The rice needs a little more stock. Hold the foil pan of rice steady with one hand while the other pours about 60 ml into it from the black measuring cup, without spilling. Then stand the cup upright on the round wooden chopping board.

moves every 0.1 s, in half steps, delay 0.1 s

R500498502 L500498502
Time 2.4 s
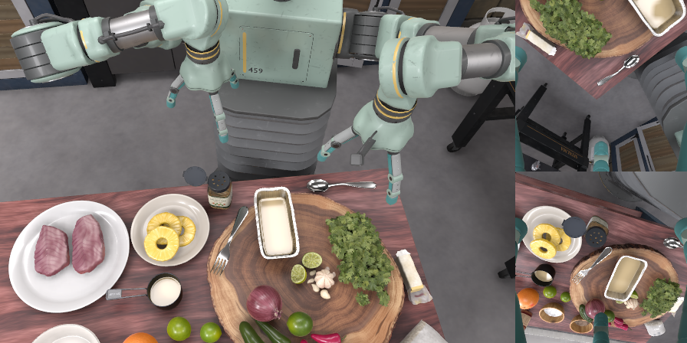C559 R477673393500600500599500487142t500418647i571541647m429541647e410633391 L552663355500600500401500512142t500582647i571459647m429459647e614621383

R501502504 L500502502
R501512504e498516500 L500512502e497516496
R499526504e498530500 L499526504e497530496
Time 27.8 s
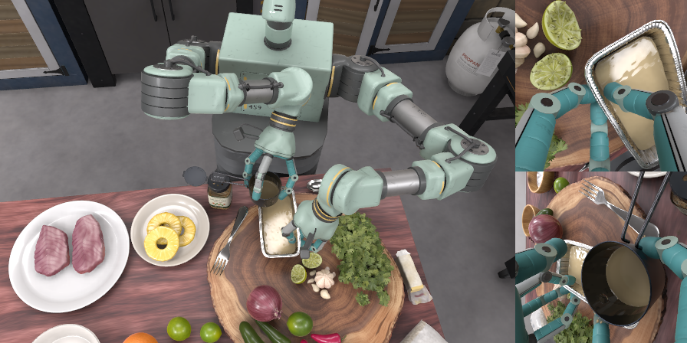C559 R506716367474569433530572563077t500455646i541524647m459524647e460651385 L527729342474597497404474489006t500512646i507494646m491492645e608681366

hold
hold
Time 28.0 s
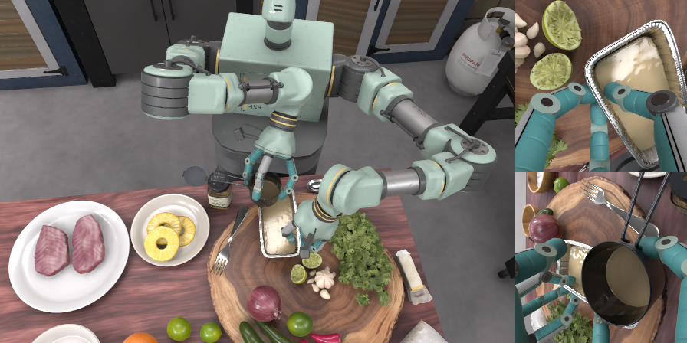C559 R506716367474569433530572563077t500455646i541524647m459524647e460651385 L527729342474597497404474489006t500512646i507494646m491492645e608681366

hold
hold
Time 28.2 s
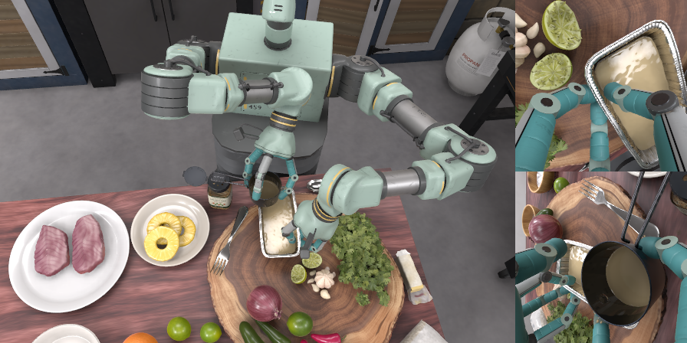C559 R506716367474569433530572563077t500455646i541524647m459524647e460651385 L527729342474597497404474489006t500512646i507494646m491492645e608681366

hold
Rm544494485
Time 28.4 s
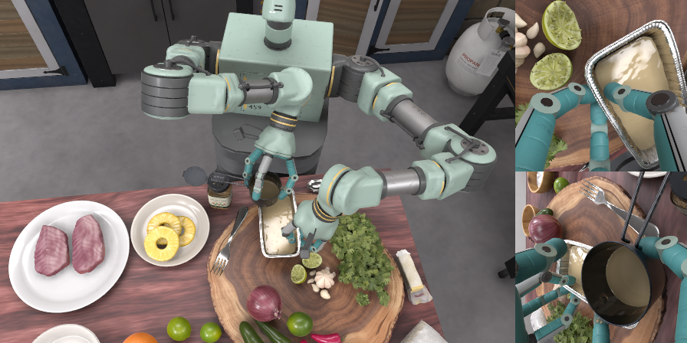C559 R506716367474569433530572563077t500455646i541524647m459524647e460651385 L527729342474597497404474489006t500512646i507494646m491492645e608681366

hold
R498496502500498500500
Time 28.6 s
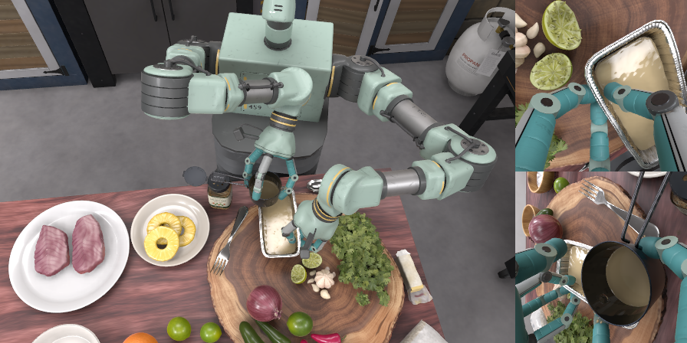C559 R506716367474569433530572563077t500455646i541524647m459524647e460651385 L527729342474597497404474489006t500512646i507494646m491492645e608681366

R497496494500490500500 Lt500501499i502500499m497501499
R494496485500480500500 Lt500511500i512495501m489496501
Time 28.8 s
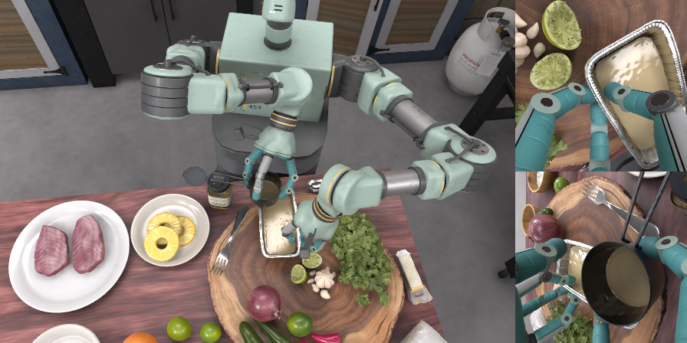C559 R506716367475569433529572563077t500455646i541524647m459524647e460651385 L527729342474597497404474489006t500512646i507494646m491492645e608681366

R490498473500470500500m544493485 Lt500517501i518491501m483493502
R487496465500462500500e422528489 Lt500516501i517492501m484493502
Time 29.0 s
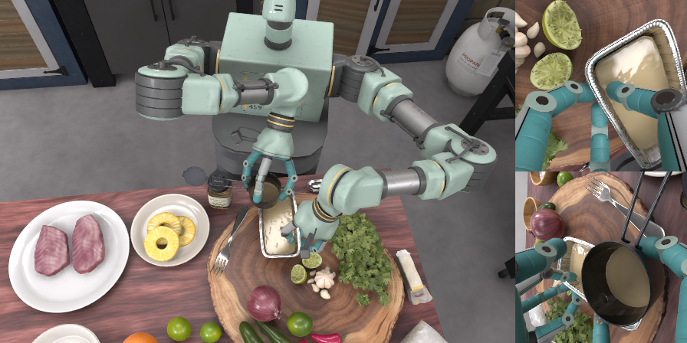C559 R506716365479569431524572565077t500455646i541524647m459524647e457651384 L527729342474597497404474489018t500518646i513492646m486490645e608681366

R489496463500458498500 Lm489495500
R489494463500458498500 L498496502t500503500i504498500m496498500
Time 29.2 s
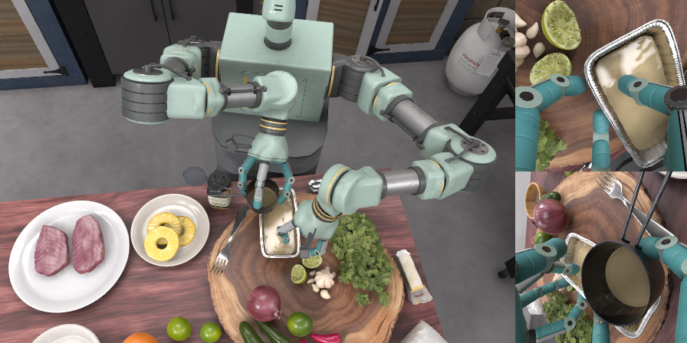C559 R505716361488569429516572568077t500455646i541524647m459524647e451653384 L527728342474597497404474489040t500529647i524486646m476486647e608681366

R489496463498458498500 L501486504
R489496461498458500500 L503476504
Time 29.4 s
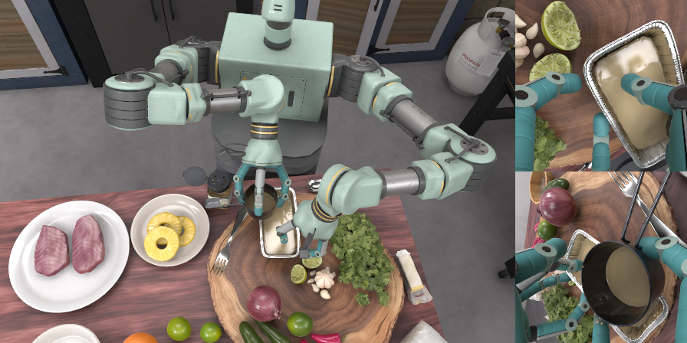C559 R504716358499570428507572569077t500455646i541524647m459524647e442656383 L526728342474597497404474489045t500531647i526485646m473485646e608681366

R491496461500458500500 L505466503
R491494461500458500500 L506460503
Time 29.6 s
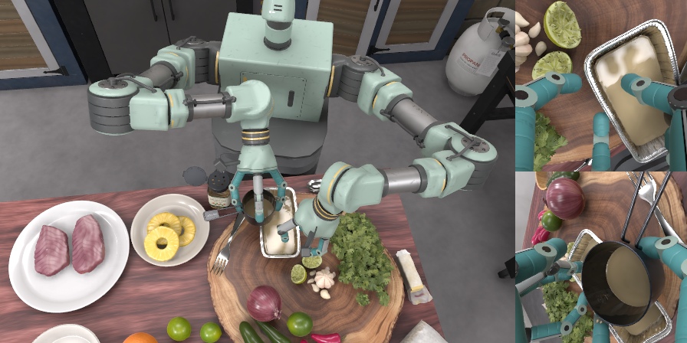C559 R504716353511569429495572569077t500455646i541524647m459524647e430662383 L527725342474597497404474489045t500530647i526485646m473485647e608679367

R489496461500458498500 L516448502
R489496461500458498500 L530438498
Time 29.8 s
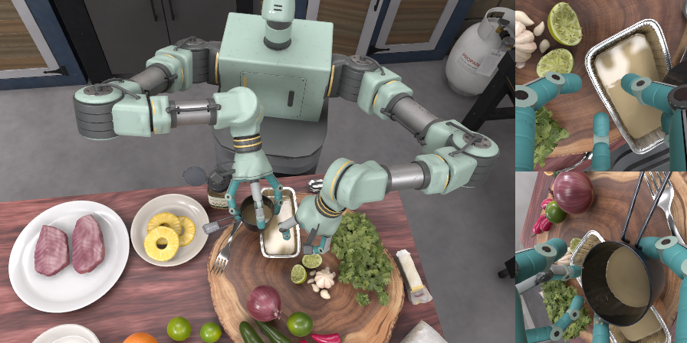C559 R503715350518569430488572568077t500455646i541524647m459524647e426665383 L528722342474597497404474489045t500530647i526485646m473485647e608678367

R491496461500458498500i457491486 L550436493
R491494461500458500500 L565440491
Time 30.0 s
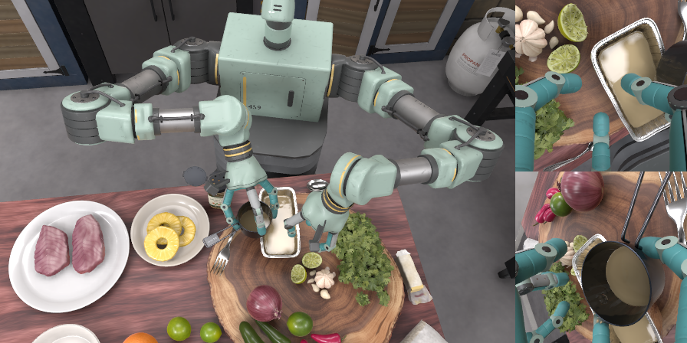C559 R503716346528570434479572566077t500455646i541524647m459524647e418671385 L531717342474597497404474489045t500530647i526485646m473485647e609675369

R491494461500458500500 L577444487
R490496459500458498500 L577448487
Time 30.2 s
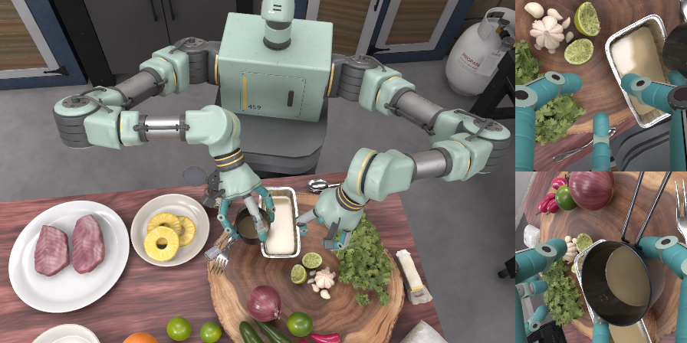C559 R502715342537570438470572563077t500455646i541524647m459524647e412676386 L537711341474597497404474489045t500530647i526485646m473485647e613673372

R492496459500458498500 L565456489
R490496459498458498500 L548466493
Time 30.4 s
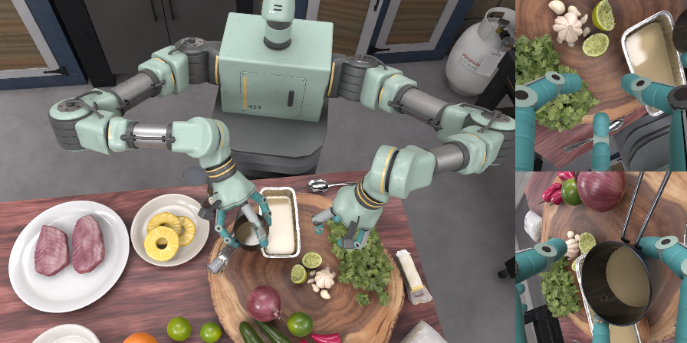C559 R502715338545570444462572559077t500455646i541524647m459524647e408680387 L545707339474597497404474489045t500530647i526485646m473485647e617671375

R490496459498456500500 L526480496
R490498459498456500500
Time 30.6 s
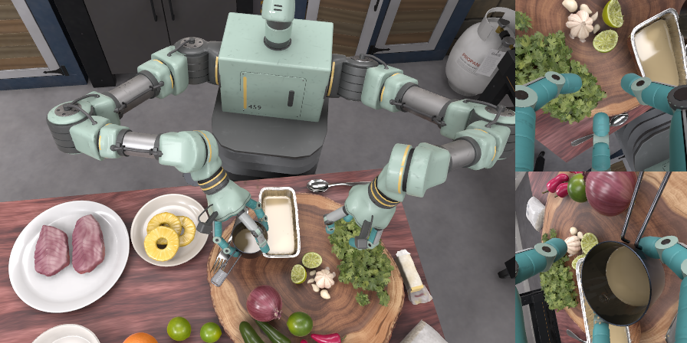C559 R501715335552569450455572553077t500455646i541524647m459524647e405684388 L549704338474597497404474489045t500530647i526485646m473485647e619669378

R490504459500458498500
R491514461500460498500
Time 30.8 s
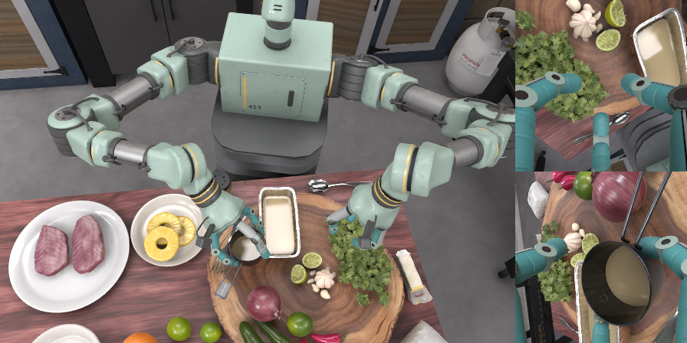C559 R500716330560569460446572544077t500455646i541524647m459524647e405688387 L550704338474597497404474489045t500530647i526485646m473485647e619669378

R493536465498462498500
R496556472498468500500
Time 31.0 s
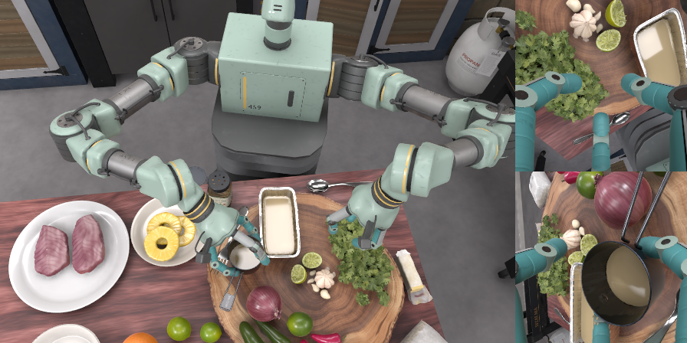C559 R500717327564569466443572539077t500455646i541524647m459524647e405690387 L549704338474597497404474489045t500530647i526485646m473485647e619669378

R498568484498480500500
R497562496
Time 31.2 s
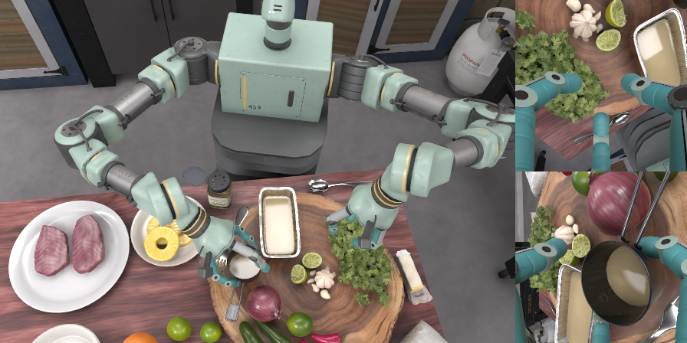C559 R499723324567569473439573533077t500455646i541524647m459524647e406695385 L549704338474597497404474489045t500530647i526485646m473485647e619669378

R498548502
R499532504
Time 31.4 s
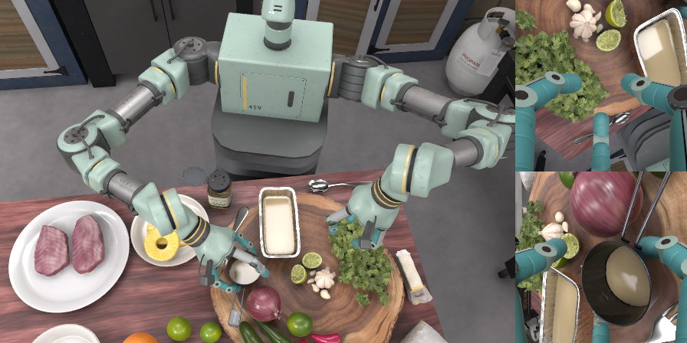C559 R499729324568568474439573531077t500455646i541524647m459524647e406699384 L549704338474597497404474489045t500530647i526485646m473485647e619669378

R501516504 L501496504
hold
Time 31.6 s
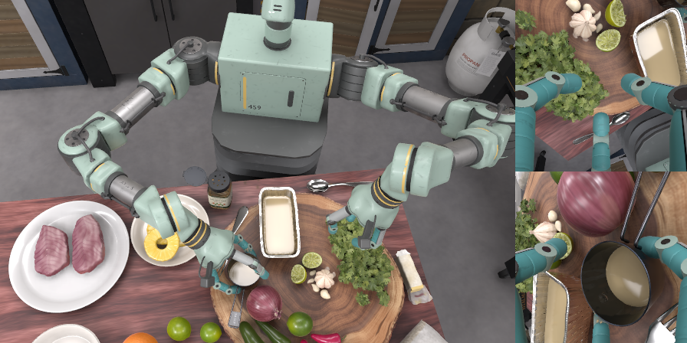C559 R499732324568568473439573531076t500455646i541522647m459524647e406702385 L549703338474597497404474489045t500530647i526485646m473485647e619669378

L500498502
R500502502
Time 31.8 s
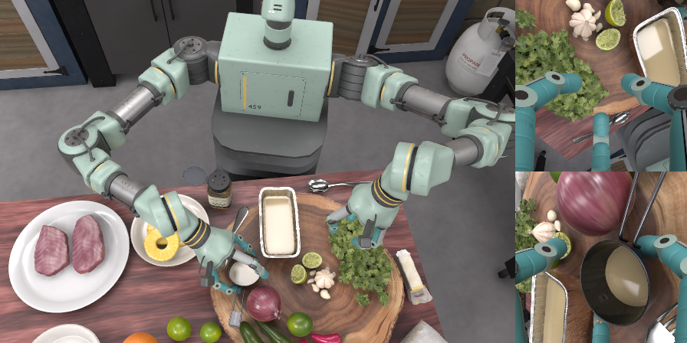C559 R499732324568568473439573531076t500455646i541522647m459524647e406702385 L550703338474597497404474489045t500530647i526485646m473485647e619669378

hold
hold
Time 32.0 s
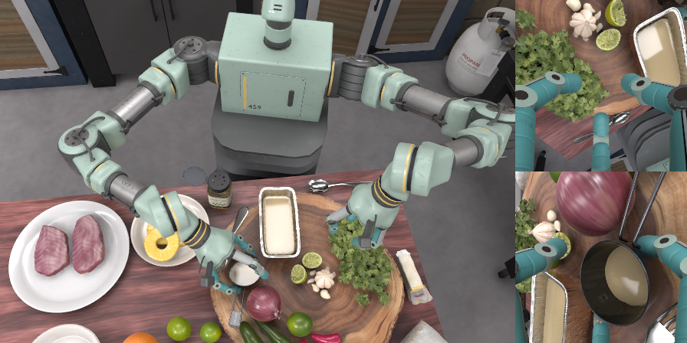C559 R499732324568568473439573531076t500455646i541522647m459524647e406702385 L550704338474597497404474489045t500530647i526485646m473485647e619669378

Ri457494485
hold
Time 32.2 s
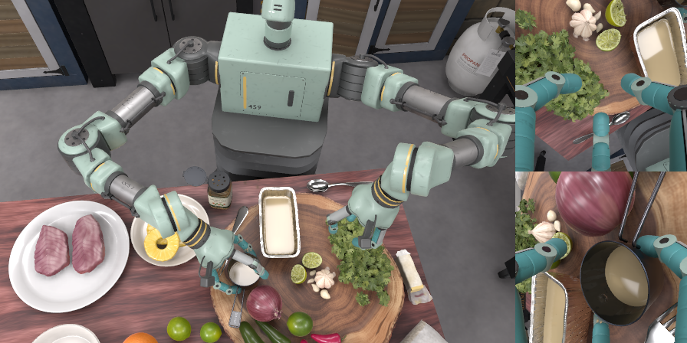C559 R499732324568568473439573531076t500455646i541522647m459524647e406702385 L550704338474597497404474489045t500530647i526485646m473485647e619669378

Ri456494485 L498498502
Ri456495485
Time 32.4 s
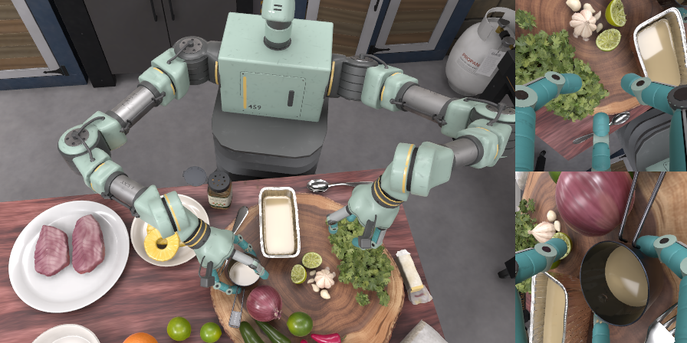C559 R499732324568568473439573531076t500455646i541522646m459524647e406702385 L550704338474597497404474489045t500530647i526485646m473485647e619669378

hold
hold
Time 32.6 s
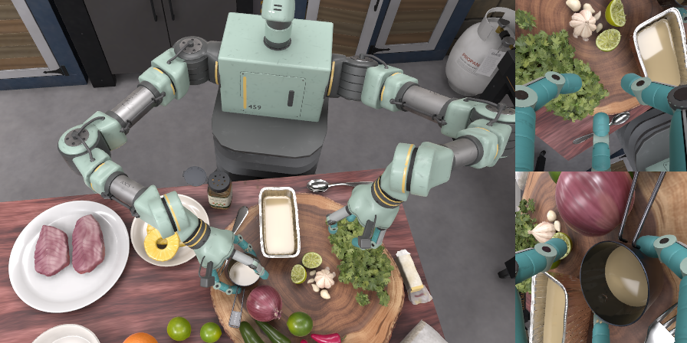C559 R499732324568568473439573531076t500455646i541522646m459524647e406702385 L549704338474597497404474489045t500530647i526485646m473485647e619669378

Rt500491501i463500490m537498490
Rt500489500i465502491m535500491
